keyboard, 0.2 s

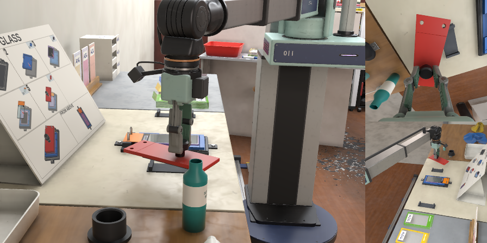R 2 287 801, 0 100 0, 37 0 93, 31. Camera 381, 1 29 96, 100 -2 0

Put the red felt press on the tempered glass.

> a4 w44 q6 x9
